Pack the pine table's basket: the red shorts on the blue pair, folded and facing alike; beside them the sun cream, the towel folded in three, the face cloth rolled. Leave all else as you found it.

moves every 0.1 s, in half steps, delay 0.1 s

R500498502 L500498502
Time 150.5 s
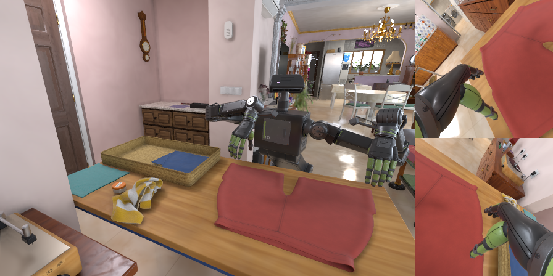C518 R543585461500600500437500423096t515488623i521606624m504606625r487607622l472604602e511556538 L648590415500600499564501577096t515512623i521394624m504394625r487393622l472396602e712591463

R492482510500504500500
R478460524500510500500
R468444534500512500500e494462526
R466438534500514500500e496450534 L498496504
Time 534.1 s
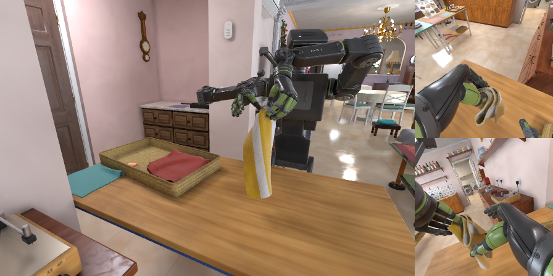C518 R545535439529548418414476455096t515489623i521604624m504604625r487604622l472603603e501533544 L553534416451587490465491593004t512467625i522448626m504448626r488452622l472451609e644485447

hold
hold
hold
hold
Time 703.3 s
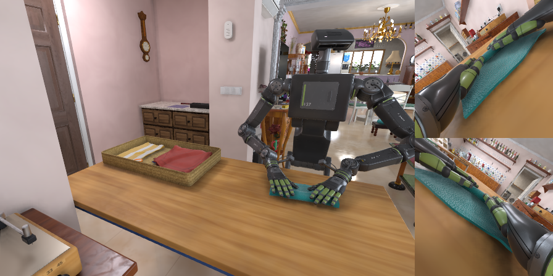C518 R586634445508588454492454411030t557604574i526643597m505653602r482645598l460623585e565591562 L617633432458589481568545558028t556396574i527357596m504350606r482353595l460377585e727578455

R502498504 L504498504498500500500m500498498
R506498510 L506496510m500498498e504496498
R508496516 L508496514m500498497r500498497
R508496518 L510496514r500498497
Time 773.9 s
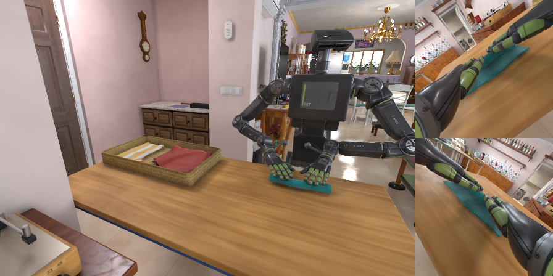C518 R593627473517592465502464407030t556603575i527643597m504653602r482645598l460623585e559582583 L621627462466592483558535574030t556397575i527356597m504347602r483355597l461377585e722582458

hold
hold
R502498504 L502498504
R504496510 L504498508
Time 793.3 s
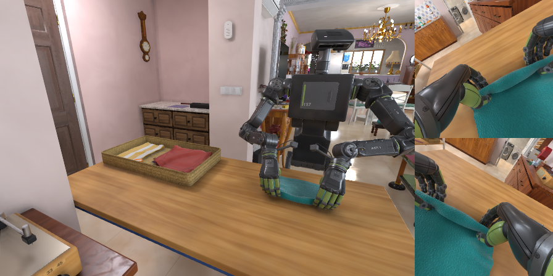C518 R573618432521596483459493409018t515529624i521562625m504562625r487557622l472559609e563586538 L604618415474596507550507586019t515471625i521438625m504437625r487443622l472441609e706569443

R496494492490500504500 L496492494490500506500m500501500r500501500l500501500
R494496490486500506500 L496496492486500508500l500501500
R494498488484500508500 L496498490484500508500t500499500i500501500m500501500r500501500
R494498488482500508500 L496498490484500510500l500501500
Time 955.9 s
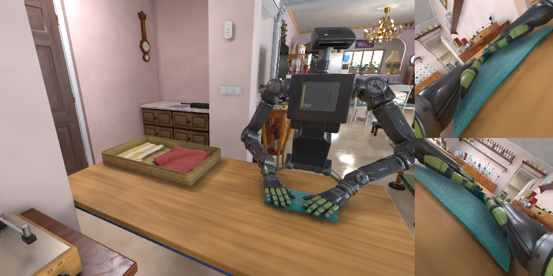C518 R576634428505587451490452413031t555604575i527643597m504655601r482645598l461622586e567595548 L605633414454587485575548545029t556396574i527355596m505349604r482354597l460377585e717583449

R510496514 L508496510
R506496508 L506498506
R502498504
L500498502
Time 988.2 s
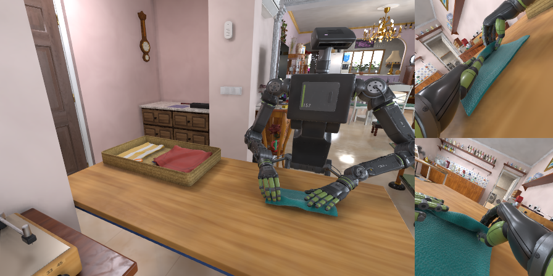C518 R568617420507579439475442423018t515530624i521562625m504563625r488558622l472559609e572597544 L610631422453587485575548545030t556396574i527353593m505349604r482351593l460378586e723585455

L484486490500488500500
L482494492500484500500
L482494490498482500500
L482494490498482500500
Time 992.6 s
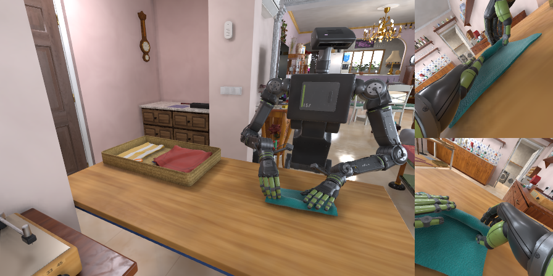C518 R570616425516593466470472409034t515522624i521571625m504572625r488572622l473574609e565593539 L606632423457586474564549559030t556396574i527353593m505349604r482351593l460378586e716595469

R506492512520500494500 L504496514
R506492512518500494500 L506496514
R504494512516500496500 L506496516
R504494514512500498500 L506496514
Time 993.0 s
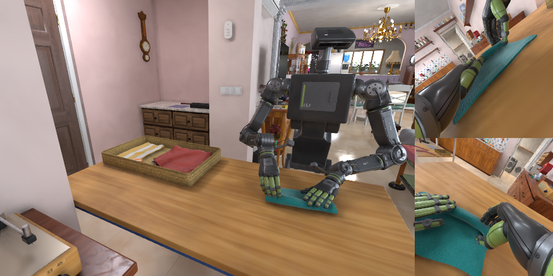C518 R571615428521596479469486406034t515522624i521571625m504572625r488572622l473574609e563591535 L607632426457587475564549559030t556396574i527353593m505349604r482351593l460378586e717595471

R506494514510500496500 L506496514
R504496512510500496500 L506498514
R502496506
R502498504502500500500
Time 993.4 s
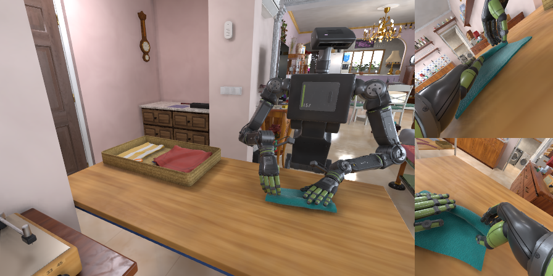C518 R572614431523596486469494405034t515522624i521571625m504572625r488572622l473574609e561590534 L608632429457586475564549559030t556396574i527353593m505349604r482351593l460378585e719596473

R502498502
hold
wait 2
R502494500494500502500t500497500i500503500m500503500r500503500l500503500 Li500501501m500499499r500501501
R502490500488500504500t500491500i500509500m500509500r500509500l500508500
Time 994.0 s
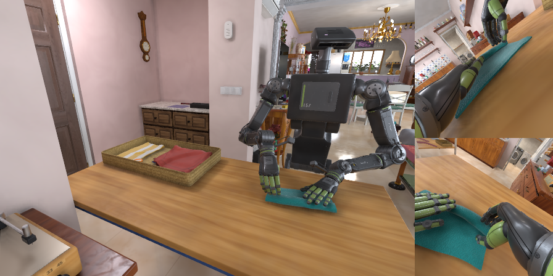C518 R572614431523596486469494405035t515522624i521571625m504572625r488572622l473574609e561590534 L608632429457586474564549559030t556396574i527353593m505349604r482351593l460378585e719596473

R502488500484500504500 Li500501501r500501502
R502488498486500504500l500506500 Li500502503r500503503
R498492490494500502500l500502500 Li500503503
R494494482502500500500 Li500502502
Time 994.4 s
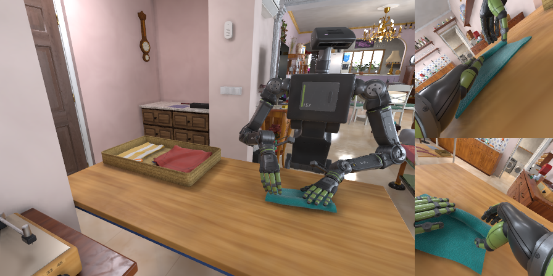C518 R572612430520595477469484406052t515514624i521580625m504580625r488580622l473583609e562591537 L608632429457586474564549559030t556396574i527355595m505348603r482354596l460378586e719596473

R494496478506500498500 Li500500499
R494500478508500498500 Li500499500r500500501
R494504484514500496500 Li500500501
R496510488520500494500
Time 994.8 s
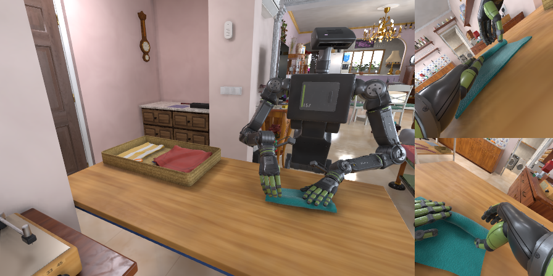C518 R570612425521596482469489405052t515513624i521580625m504580625r488581622l473583609e562590531 L608632429457586474564549559030t556396574i527355595m505348603r482354597l460378586e719596473

R496514488524500492500 Li500500499r500500499
R496514490524500492500 Li500498498r500499499
R498510494522500494500 Lr500500499
R498508496518500496500 Lr500501501
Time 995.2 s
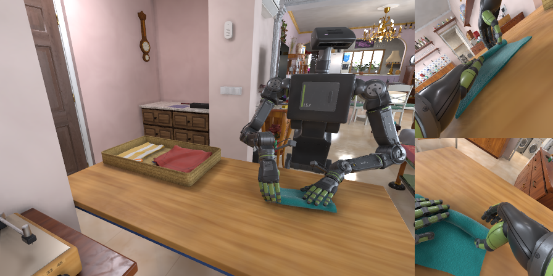C518 R570616423527596499469508405052t515513624i521580625m504580625r488581622l473583609e561586522 L608632429457586474564549559030t556396574i527355596m505348603r482354596l460378586e719596473

R500506498516500496500 Lr500501500
R500506500516500496500 Lr500500501
R500502500510500496500 Li500501501
hold
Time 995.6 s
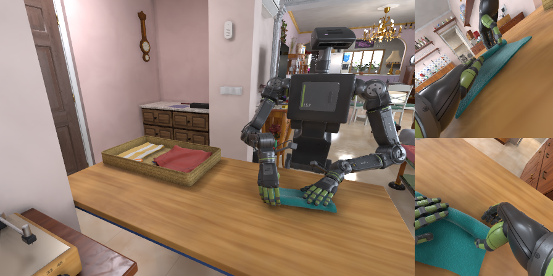C518 R569617423531595511470521407052t515513624i521580625m504580625r488581622l473583609e561583516 L608632429457586474564549559030t556396574i527354594m505348603r482354597l460378586e719596473

Lr500498498
R500498502 Li500501502
Rt500506500i500495500m500496500r500495500l500496500
R500500502502502500500 Li500501501r500498498
R500500504i500495500m500496500r500495500l500496500 Li500499498
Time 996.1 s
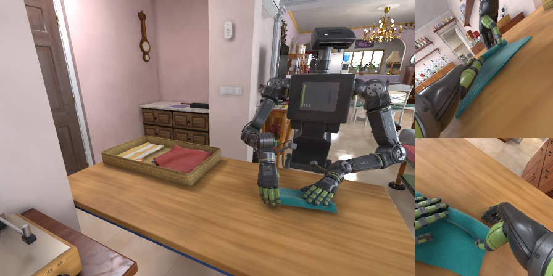C518 R569617423531594511470521407051t515514624i521579625m504580625r488580622l473582609e561583515 L608632429457586474564549559029t556396574i527356596m505348603r482354596l460378586e719596473

R502500504498500502500t500501500i501500500m500500501r500495500l500494500 Li500499498r500498498
R502500506492500504500t501505500i500498500m500499500r500495500 Li500501500r499500500
R502500506490500504500t500501500m500497500r500499500l500499500
R502500506490500504500t500504500i500497500m500498500r500498500l500498500 Lr500499498
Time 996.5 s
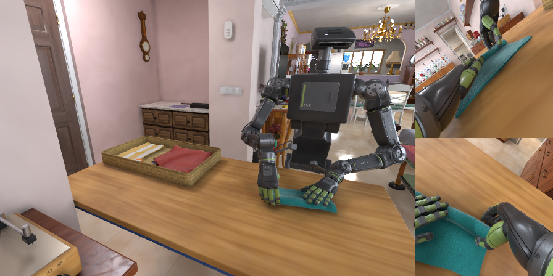C518 R570618424530595510469519407042t515519624i521576625m504577625r488573622l472575609e561584516 L608632429457586475564549559029t556396574i527356595m505348603r482352594l460378585e719596473

R502500504494500502500t500499500i500499500m500498500r500502500l500502500 Li500501502r500499498
Rt500504500i500498500r500497500l500496500 Li500501502r500498498
Rt500506499i500497500r500497500
Rt500505500i500498500 Li500499500
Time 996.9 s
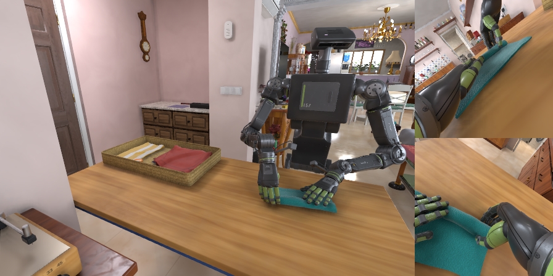C518 R570618424529596505469514406037t515521624i521573625m504574625r488572622l472575609e561585519 L608632429457586474564549559029t556396574i527357597m505348603r482353595l460378586e719596473

Rt500502500m500499500r500497500l500497500 Lr500501501
Ri500499500m500498500 Lr500502503
Rr500498500l500497500 Li500498498r500503503
Rr500498500
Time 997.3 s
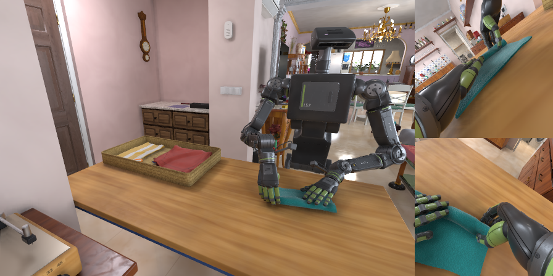C518 R570618424529596505469515406031t515526624i521571625m504573625r488568622l472570609e561585519 L608632429457586474564549559029t556396574i527356597m505348603r482352594l460378586e719596473

Li500498498r500501501
Rm500499500 Li500499499r500501501
R500498504492500502500t500502500i500498500r500499500
R502496508482500504500 Li500499499
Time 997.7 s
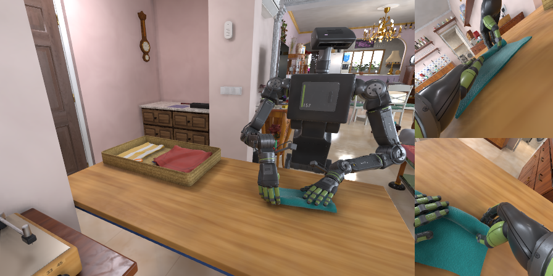C518 R570618424529596505469515406031t515526624i521570625m504572625r488566622l472568609e561585519 L608632429457586474564549559030t556396574i527354595m505348603r482354596l460378585e719596473

R504496512478498506500t500503500m500499500l500499500
R504496512476498508500i500498500m500498500r500499500l500498500 Lr500501501
R504496512476500508500t500502500r500498500
R504496510476500506500t500502500i500498500m500498500l500498500 Li500499499
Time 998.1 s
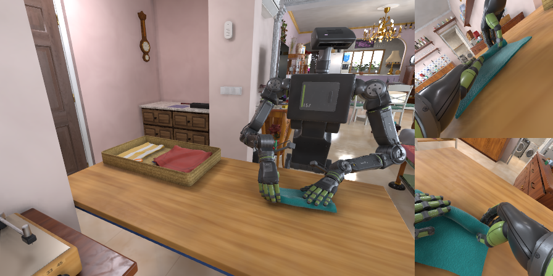C518 R570618425524597491469499405027t515528624i521568625m504571625r488566622l472567610e562589527 L608632429457586475564549559030t556396574i527354594m505348603r482356597l460378586e719596473

R504498510478500506500i500498500r500498500
R504500510478500508500t500502500m500498500r500498500l500498500
R504498510478500508500i500498500
R504498510476500506500m500498500r500498500
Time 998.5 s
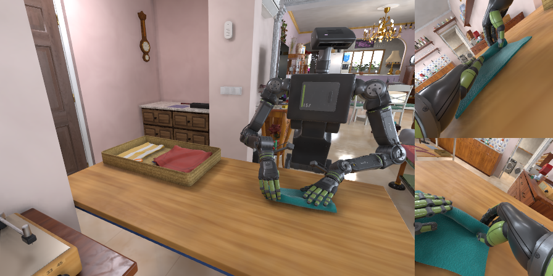C518 R570618426519595475470481407023t515529624i521566625m504569625r488563622l472565610e564592536 L608632429457586475564549559031t556396574i527353593m505348603r482356598l460378586e719596473

R504498510474500508500l500498500
R506498512470500510500i500499500r500498500
R506498514468500510500
R506498514466500510500m500499500
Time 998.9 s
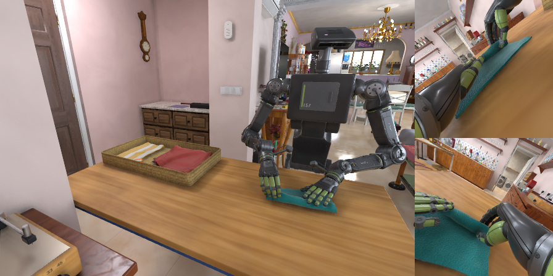C518 R571617428513589457472461412021t516530624i521565625m504567625r488561622l472563610e568595545 L608632429457586475564549559031t556396574i527353593m505348603r482356598l460378586e719596473

R504498512474500506500
hold
Rr500499500l501499500
R502498500500500500500
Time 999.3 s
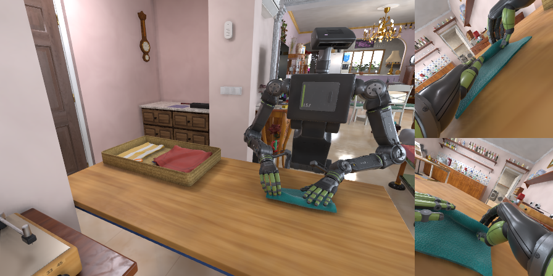C518 R571617429509581442474445420020t516530624i521565625m504566625r488560622l472563609e572597553 L608632429457586474564549559031t556396574i527353593m505348603r482356598l460378586e719596473

R502498500
L500490500
L498476496
L496476486
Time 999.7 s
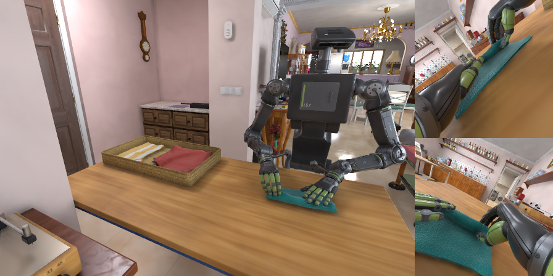C518 R571617429509581442474445420020t516530624i521565625m504566625r488560622l473562609e572597552 L608631429457586474564549559031t556396574i527353593m505348603r482356598l460378586e719596473

L492486478
L492494474
L496498484
L500498496
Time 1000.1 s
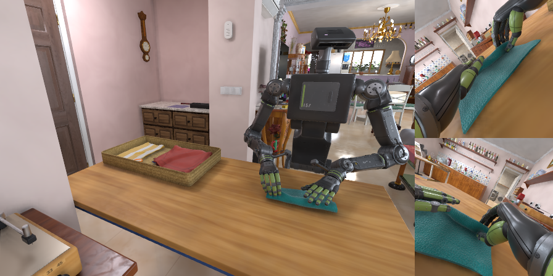C518 R571617429509581442474445420020t516530624i521565625m504566625r488560622l473562609e572597552 L606628424457587475564549559031t556396574i527353593m505348603r482356598l460378586e717594468

L500498502500500500500
hold
L500498500
L498498492
L496496482
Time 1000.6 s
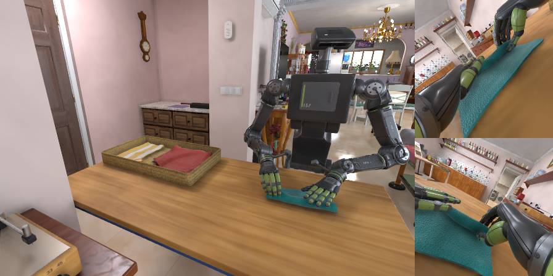C518 R571617429509581442474445420020t516530624i521565625m504566625r488560622l473562609e572597552 L606628423457587475564549559031t556396574i527353593m505348603r482356598l460378586e717594468

L494496476
R500498502 L494496474
L496496484
L498496496502500500500
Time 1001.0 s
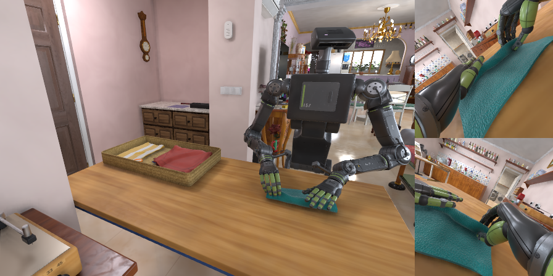C518 R571617429509581442474445420020t516530624i521565625m504566625r488560622l473562609e572597552 L604628418457587475564549559031t556396574i527353593m505348603r482356598l460378586e715593464

hold
hold
L504504506
L504510510498500500500
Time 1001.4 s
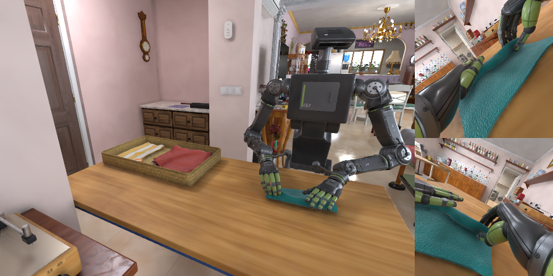C518 R571617429509581442474445420020t516530624i521565625m504566625r488560622l473562609e572597553 L604628418457587476564548560031t556396574i527353593m505348603r482356598l460378586e715593463

L504512512
L504510512
L504510508
L502510504
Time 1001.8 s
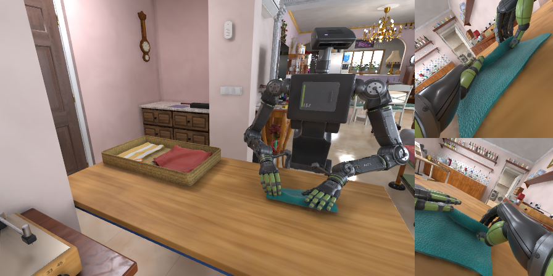C518 R571617429509581442474445420020t516530624i521565625m504566625r488560622l473562609e572597553 L605631420457587475564549559031t556396574i527353593m505348603r482356598l460378586e715594466

L502510502
L502508502
L504504508
L506498514
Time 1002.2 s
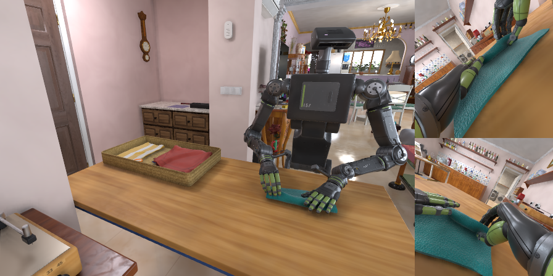C518 R571617429509581442474445420020t516530624i521565625m504566625r488560622l473562609e572597552 L605633420457587475564549559031t556396574i527353593m505348603r482356598l460378586e715595468

L508496518
L508496518
L506496518
L506496518
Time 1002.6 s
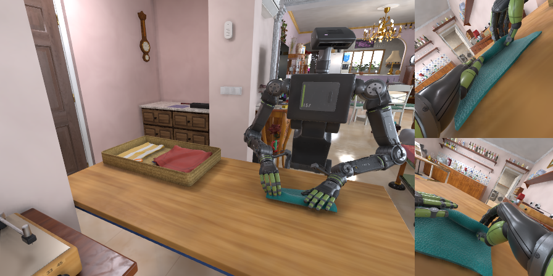C518 R571617429509581442474445420020t516530624i521565625m504566625r488560622l473562609e572597552 L607633424457587475564549559031t556396574i527353593m505348603r482356598l460378586e716595470

L508496520
L508496520
L508496518
L508496518
